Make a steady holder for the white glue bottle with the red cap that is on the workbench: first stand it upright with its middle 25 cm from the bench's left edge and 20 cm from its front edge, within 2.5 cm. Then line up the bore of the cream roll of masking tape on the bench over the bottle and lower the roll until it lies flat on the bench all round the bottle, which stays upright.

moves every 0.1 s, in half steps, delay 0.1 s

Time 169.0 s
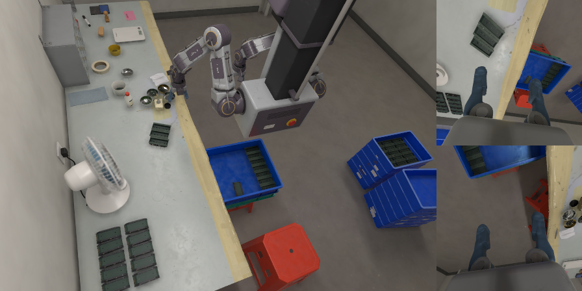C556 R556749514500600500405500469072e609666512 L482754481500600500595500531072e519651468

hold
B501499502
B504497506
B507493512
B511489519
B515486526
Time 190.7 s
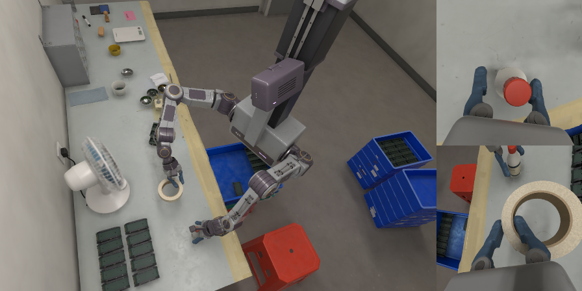C556 R492786377540576449421500439015e478728462 L515814330451587505511500599072e571718351

R511500487 L577440484501496496500
R525500470 L584438475501492492500
R544498449 L591436461501484484500
R561498430 L597438450501476477500
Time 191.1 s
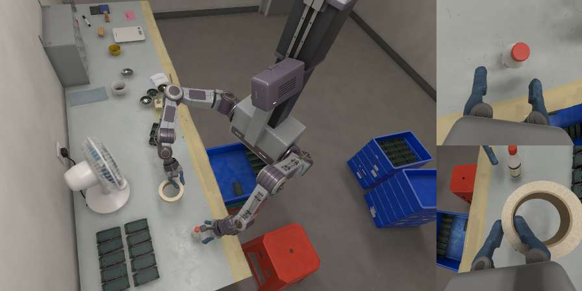C556 R494786375540577449421500439015e478728461 L526805328452587504509500600072e576707352

R575498413 L602436441503472473500
R583498403 L603438438503470472500
R589498399 L601438439503470472500
R591498398 L595442443503472472500
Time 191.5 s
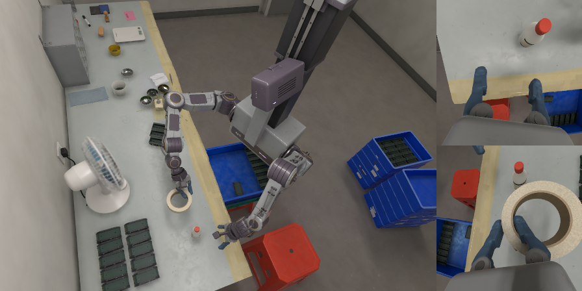C556 R505786362540577450421501438015e480727448 L543794320463593499495499600072e583697354

R589498399 L582450451502474475500
R583498403 L566460459501480479500
R569504420 L548472470501486485500
R555512438 L532482481501490490500
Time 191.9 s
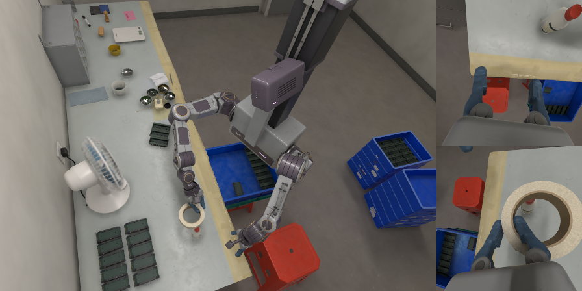C556 R519786346540577450421501438015e488728431 L557786312476597496480499598072e589692356

R534518463 L518490489
R516520482
R504516493 L503498499
hold
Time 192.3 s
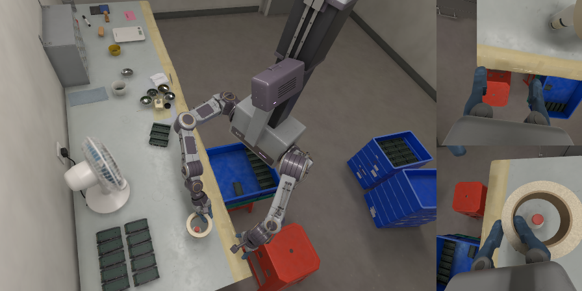C556 R527789338540577449421500439015e494730423 L561783309480598496476500597072e590691356

hold
hold
hold
R498518499
R496540499
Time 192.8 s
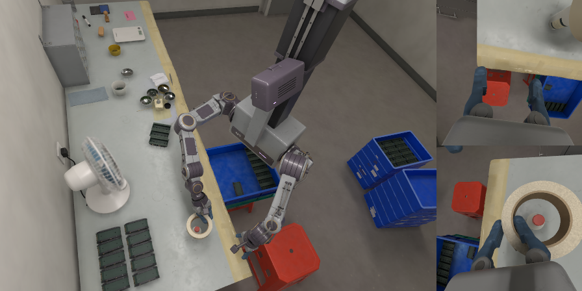C556 R527790338540576449421500439015e494731423 L561783309481598496476500597072e590691356

R496564499
R498576499
R498584499
R500586500
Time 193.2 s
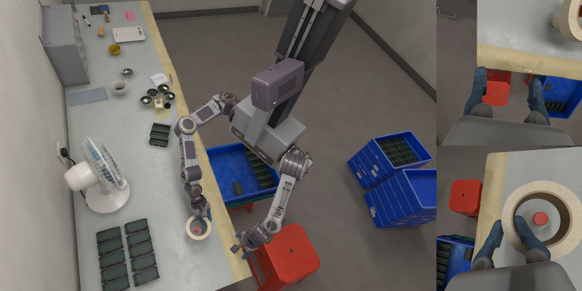C556 R526798338540577449421500439015e495735422 L561783309481598496476500597072e590691356

R500586500
R499582502
R499574502
R499562502
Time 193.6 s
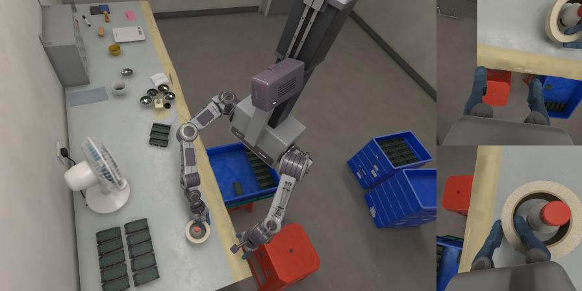C556 R526812338540577450421501438015e497744420 L561783309481598495476500597072e590691356

R499548502
R500534500
R498520499
R500512500500500500512
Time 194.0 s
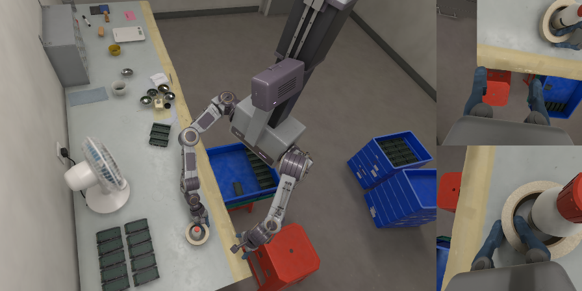C556 R526821338540576449421500439015e499750419 L561783309481598496476500597072e590691356

hold
R502500501
R502500501
hold
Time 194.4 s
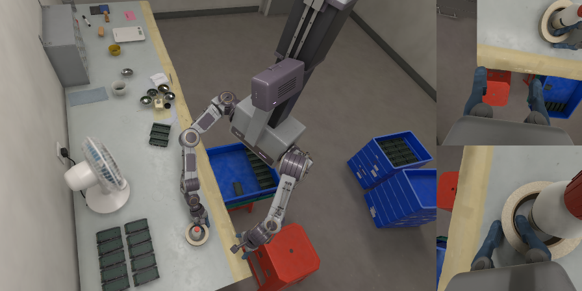C556 R526823338540576449421500439026e500751419 L561783309481598496476500597072e590691356

hold
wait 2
R500482500
R499462502
R496436505
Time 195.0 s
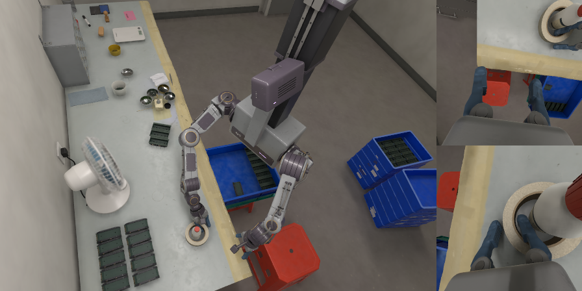C556 R527821338540576449421500439027e499750419 L561783309481598496476500597072e590691356

R496422513
R492410535
R487404559500500500540e441442563
R483404575500500500540
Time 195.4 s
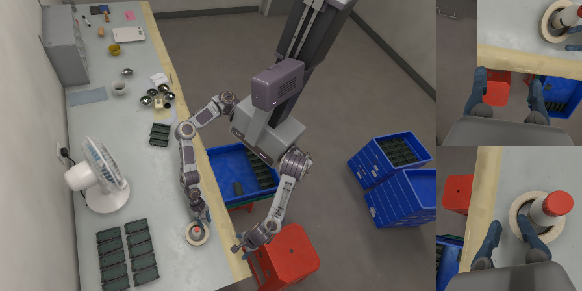C556 R525809341539576449421500439027e495743422 L561783309481598496476500597072e590691356

R483408581500500500540
R487420571503498499540
R489434559503498499500
R492454542
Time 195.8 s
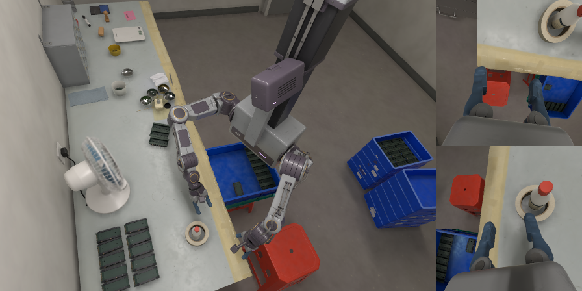C556 R523794353539576449421500439054e485733435 L561783309481598496476500597072e590691356

R495470528
R497484516
hold
hold
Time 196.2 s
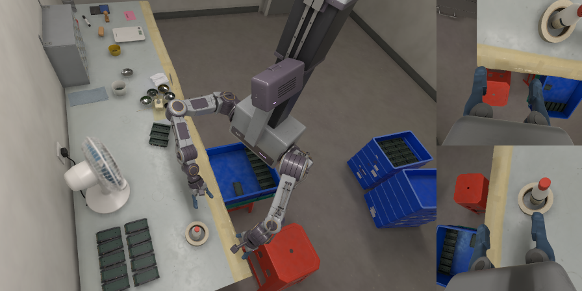C556 R522789358539577449421500439072e483729440 L561783309481598496476500597072e590691356

hold
hold
hold
hold
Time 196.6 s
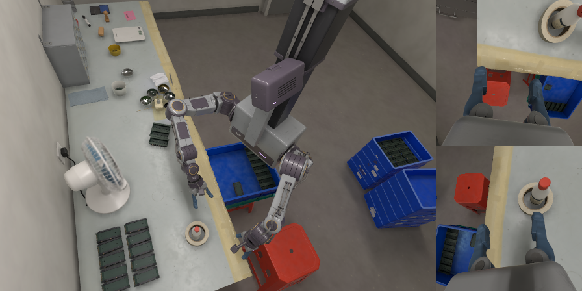C556 R522789358540577449421500439072e483729441 L561783309481598496476500597072e590691356

hold
hold
hold
hold
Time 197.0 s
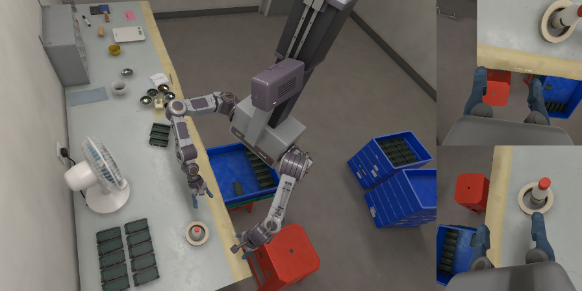C556 R522789358540577450421500439072e483729440 L561783309481598496476500597072e590691356

done
